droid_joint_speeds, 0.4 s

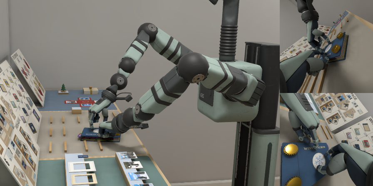R joints 129 13 38 103 26 6 -24, 553 -58 38, 1 1 -100, 93 37 1, 20, tips 13 17 104, 13 62 105, 5 36 62, -8 34 55. L joints 115 29 32 104 -15 2 -75, 535 34 8, 19 -31 -93, -48 80 -37, 0, tips 27 -66 79, 24 -93 101, 5 -34 54, -8 -32 49. Torso joints 607. Base. Camera 728 1394 469, -22 -96 -19, -97 22 3

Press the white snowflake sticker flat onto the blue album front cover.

[0.02, 0.05, -0.02, -0.01, -0.12, -0.09, -0.21, 0.76, 0.000, 0.000, 0.000, 0.000, 0.000, 0.000, 0.000, 0.000, 0.000, 0.000, 0.000, 0.000, 0.00, 0.00, 0.00, 0.00, 0.00, 0.00, 0.00, 1.00, 0.000, 0.000, 0.000, -0.002, 0.003, 0.001, 0.000, 0.000, 0.000, 0.000, 0.000, 0.000, 0.000, 0.000, 0.000, 0.000]
